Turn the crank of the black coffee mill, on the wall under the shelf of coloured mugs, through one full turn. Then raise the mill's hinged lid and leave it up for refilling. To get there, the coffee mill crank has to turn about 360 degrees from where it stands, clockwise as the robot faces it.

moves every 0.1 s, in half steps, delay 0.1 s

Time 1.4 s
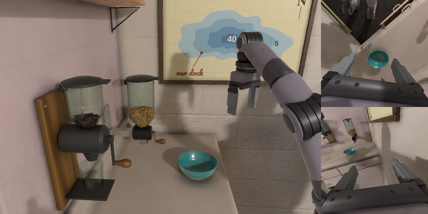C520 R696595497405518525526501597094e766655477 L567569431500600500418500443094e581549370

hold
R500496500 L500496500
R500486500e500486500 L500486500e500486500
R500474500e498474499 L500474500e498472499
R500462500e498464499 L500464500e500462500
R500454500e503454502 L500454500e502460504
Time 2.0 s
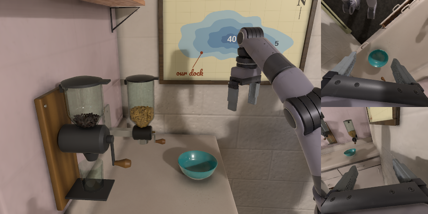C520 R696590497405518525526501597094e766651477 L567565431500600500418500443094e582546371

R500450500e505450503 L500450500e507458507
R500456500e502456501 L500456500e505458503
R500460500e500462500 L500460500e500460500
R500462500e498462499 L500462500e498460499
R500460500e498460499 L500460500e498460499
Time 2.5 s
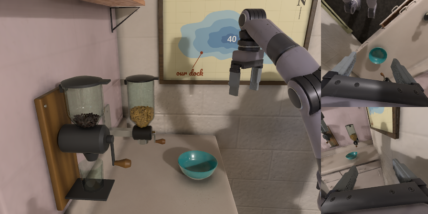C520 R696578497405518525526501597094e767639478 L567552431500600500418500443094e582535371

R500458500e500458500 L500458500e504456500
R500458500e500460500 L500458500e502458501
R500458500e500458500 L500458500e500458500
R500460500e500460500 L500460500e498460499
R500460500e500462500 L500460500e498460499
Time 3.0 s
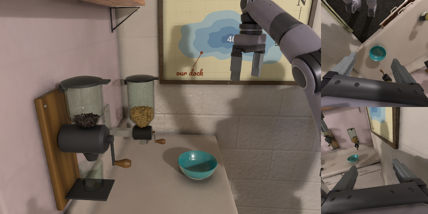C520 R696566497405518525526501597094e767627478 L567541431500600500418500443094e583523371

R500460500e498462499 L500460500e498460499
R500466500e497466498 L500466500e493462496
R500476500e494478494 L500478500e493466493
L500490500e496480495
L500496500
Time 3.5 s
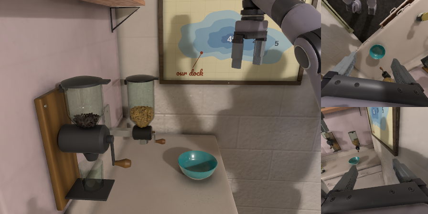C520 R696557497405518525526501597094e766618477 L567532431500600500418500443094e582513370

hold
hold
hold
L496502500511504486500e469514485
L490506501524506473500e434536466
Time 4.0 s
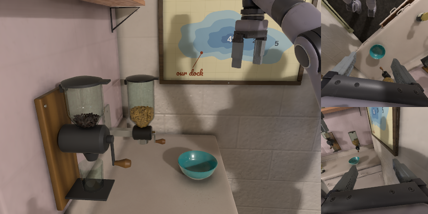C520 R696557497405518525526501597094e766618477 L567532431501600501418502443094e581512370

R497498498 L482512498539506456500e403564451
L482512498549508441500e388594442
L479510496556502429500e389618433
L472506492558494418500e410626422
L466504486552486412500e437628416
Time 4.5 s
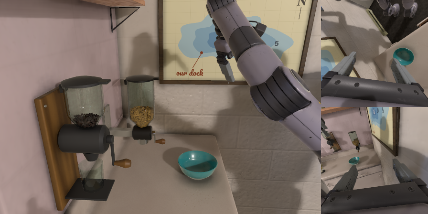C520 R696557497405518525526501597094e766617477 L562535431550576541434564461094e556532357

L460504482543478409500e462624417
L454506479529472405500e482620420
L448510474514470402500e500608425
L446514473498474402500
L448518474486480402500
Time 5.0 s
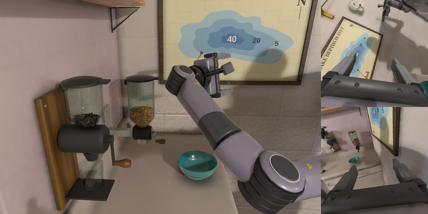C520 R696557497405518525526501597094e766617477 L550537425571500571520596480094e547565335

L447522479472486405500
L446526480462492406500
L448528484456496409500
L451532488451500408500
L453532489450500410500
